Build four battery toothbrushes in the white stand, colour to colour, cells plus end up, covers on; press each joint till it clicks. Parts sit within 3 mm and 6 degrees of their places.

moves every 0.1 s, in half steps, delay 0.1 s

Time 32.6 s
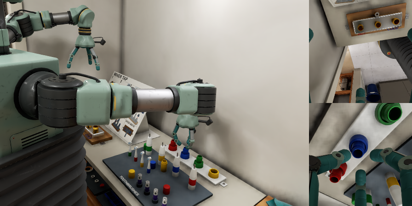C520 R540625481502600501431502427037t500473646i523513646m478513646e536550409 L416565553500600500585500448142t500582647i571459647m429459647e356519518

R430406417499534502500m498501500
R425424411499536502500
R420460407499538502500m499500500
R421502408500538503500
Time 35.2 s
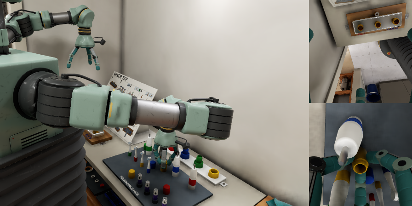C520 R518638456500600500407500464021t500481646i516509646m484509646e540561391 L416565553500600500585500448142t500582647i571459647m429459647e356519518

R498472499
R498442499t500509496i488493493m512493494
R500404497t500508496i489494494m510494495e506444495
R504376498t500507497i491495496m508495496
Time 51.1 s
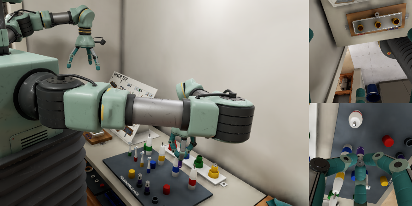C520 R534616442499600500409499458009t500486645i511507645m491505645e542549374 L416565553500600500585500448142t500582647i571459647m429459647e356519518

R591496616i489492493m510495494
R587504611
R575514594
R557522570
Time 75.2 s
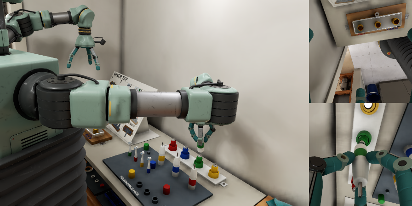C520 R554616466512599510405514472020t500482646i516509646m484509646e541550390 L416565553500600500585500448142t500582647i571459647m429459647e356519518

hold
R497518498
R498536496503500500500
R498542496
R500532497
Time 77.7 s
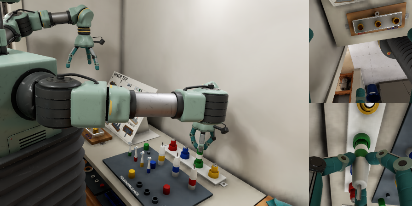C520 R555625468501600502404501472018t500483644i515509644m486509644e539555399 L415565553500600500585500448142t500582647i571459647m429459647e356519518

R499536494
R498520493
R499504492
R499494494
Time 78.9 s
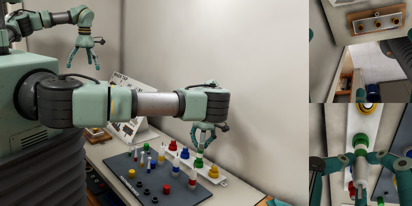C520 R555623468500600501404500472018t500483644i515508644m486509644e539553399 L416565553500600500585500448142t500582647i571459647m429459647e356519518

R498512499502500501500t500510496i487493494m513492494
Rt500499500i500500501m500500501
Rt500498500i501501500m499501500
Rt500497499i502501499m498501499
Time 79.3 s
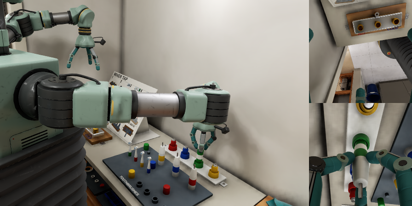C520 R556625468499600502404500472022t500481645i517509646m484510646e539554398 L416565553500600500585500448142t500582647i571459647m429459647e356519518

R497496498t500497499i503502499m497502499
R497474498t500488500i511507500m489506500
R497446498t500488501i511507501m488506501
R497412498t500491502i508505502m491504502
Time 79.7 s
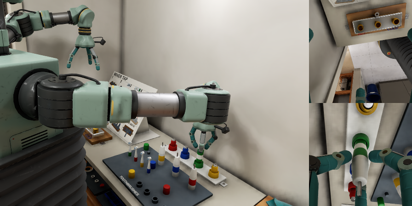C520 R555621468499600502404500472045t500469645i526515645m474515646e539553398 L416565553500600500585500448142t500582647i571459647m429459647e356519518

R490390493
R470390477500498500500t500499501i501501501
R444408461498496499500
R420450443
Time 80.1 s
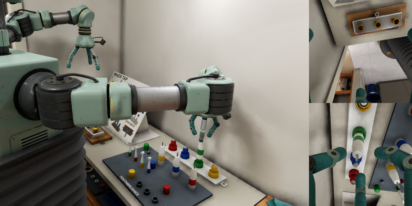C520 R552606465500600502404500471049t500467646i528516647m472516647e540544394 L416565553500600500585500448142t500582647i571459647m429459647e356519518

R405490433498494499500
R400526430497494500500
R403548432497494500500
R419556444
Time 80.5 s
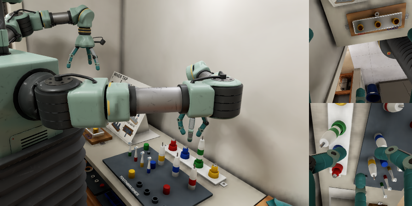C520 R536609454500600501405501468049t500467646i528516647m472516647e542545384 L416565553500600500585500448142t500582647i571459647m429459647e356519518

R437554458
R460538473499498502500
hold
hold
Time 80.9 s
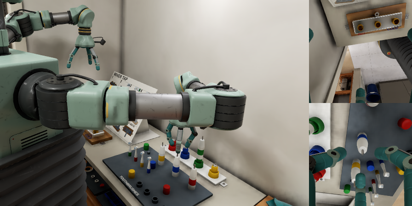C520 R530615450500600500405500467049t500467646i528516647m472516647e542549381 L416565553500600500585500448142t500582647i571459647m429459647e356519518

hold
hold
hold
R498540499t500508500i493496500m508495500e500514507
R498582499t500511500i490494500m511494500
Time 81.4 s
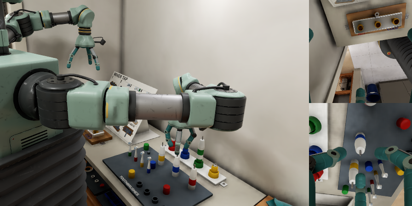C520 R529618450500600500406500467043t500471646i526515647m475515647e542549381 L416565553500600500585500448142t500582647i571459647m429459647e356519518

R498606499t500511500i490494500m511494500
R498602499t500501500i498498499m503498499
R498572499501500498500t500505498i493496497m507496496
R497542498t500501500i499499500m502499499
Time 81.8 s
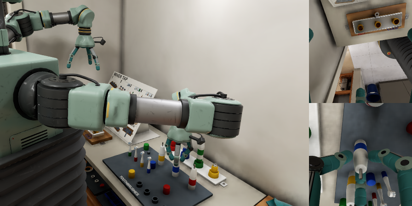C520 R529632450500600500406499467028t500477646i519511646m482510646e542556382 L416565553500600500585500448142t500582647i571459647m429459647e356519518

R497518498t500505499i494497498m506496498
Rt500507497i491495496m509494496
Rt500510496i487493494m513493494
R498496499
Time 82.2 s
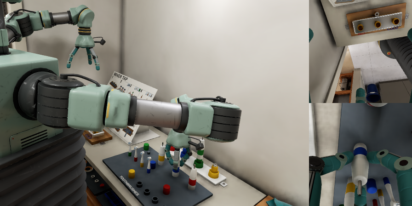C520 R529634450500600500406500467020t500480645i516509645m486508645e541558382 L416565553500600500585500448142t500582647i571459647m429459647e356519518

R498474499m511494495
R500448503
R510426527502500497500
R518418556504500495500i489493494
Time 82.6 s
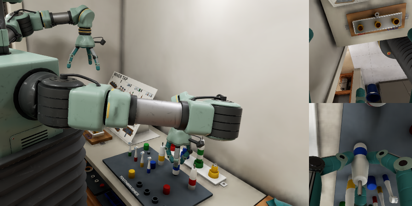C520 R530629451500600500406501467020t500481645i516509645m486508645e542555382 L416565553500600500585500448142t500582647i571459647m429459647e356519518

R526424585507498490500
R532434604510498487500
R536446615511496486500
R538456616511496486500
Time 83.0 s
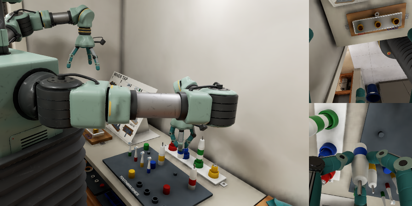C520 R535619466506600505406507466020t500481646i516509645m486508645e540550393 L416565553500600500585500448142t500582647i571459647m429459647e356519518

R535470604510498487500
R527484583508498489500
R518494553
R507496528
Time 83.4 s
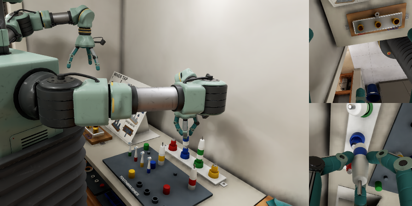C520 R541615481512599509407514465020t500481646i516509645m486508645e537549405 L416565553500600500585500448142t500582647i571459647m429459647e356519518

hold
R499496502503500500500
hold
hold
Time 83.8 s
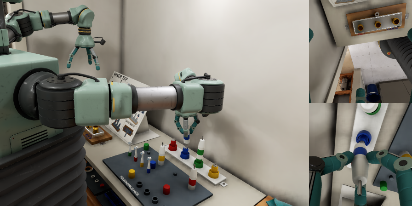C520 R541615482512599510407515465020t500481646i516509645m486508645e537549406 L416565553500600500585500448142t500582647i571459647m429459647e356519518

R497520498
R494540498
R494544498
R496534499
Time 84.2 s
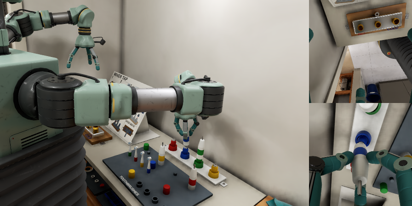C520 R540620482512599510407515466020t500481646i516509645m486508645e537552406 L416565553500600500585500448142t500582647i571459647m429459647e356519518

R500518503499500502500
R504506505498500503500
R504500508492500504500
R502498507489500504500
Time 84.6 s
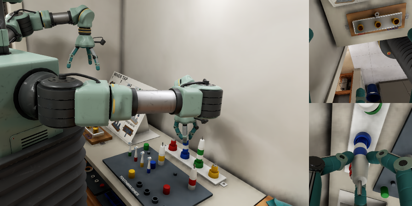C520 R541623483511599509407513465020t500481646i516509645m486508645e536553407 L416565553500600500585500448142t500582647i571459647m429459647e356519518

R501498506488500503500
R502498504489500504500
R503504502492500511500
R506508499494500518500
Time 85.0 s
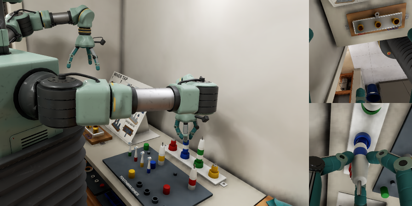C520 R541623484508600502407508465020t500481646i516509645m486508645e534553412 L416565553500600500585500448142t500582647i571459647m429459647e356519518

R506508499495500516500
hold
R501498498499500504500
hold
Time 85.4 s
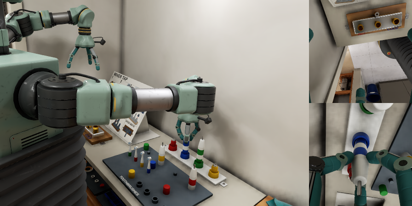C520 R542624484500600500406501465020t500481646i516509645m486508645e533554414 L416565553500600500585500448142t500582647i571459647m429459647e356519518

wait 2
R498508496t500518491i478487486m522488485
R498518496t500529482i466479471m535481470
R498528496t500534476i461477462m539478461
R498534496t500534476i461477462
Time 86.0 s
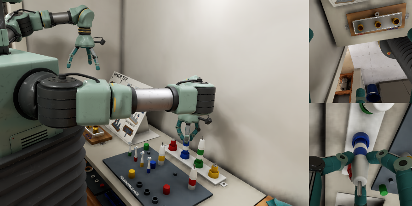C520 R542625484500600501406501465018t500482645i515509644m487508644e534554414 L416565553500600500585500448142t500582647i571459647m429459647e356519518

R498538496
R498542496
hold
R498536496
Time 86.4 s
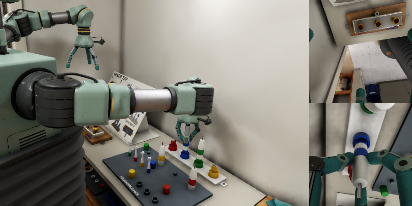C520 R542625484501600502406502465017t500483644i515509643m488508643e533555414 L415565553500600500585500448142t500582647i571459647m429459647e356519518

R499522494
R499506494
R499494494
R496486495
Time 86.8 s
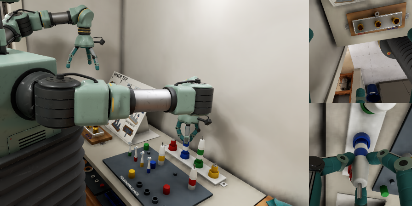C520 R542625484501600501406501465017t500482644i515509643m488508643e533555414 L416565553500600500585500448142t500582647i571459647m429459647e356519518

R496484495
R496482495
hold
hold
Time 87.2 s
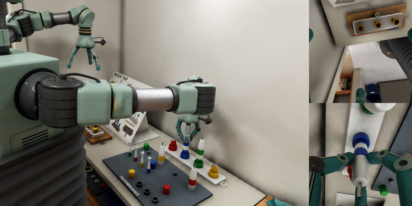C520 R542624484500600500406500465018t500482644i515509644m488508644e534553414 L416565553500600500585500448142t500582647i571459647m429459647e356519518

hold
hold
R498506499t500526484i468481474m531481474
R498512499t500509496i487493494m512493494
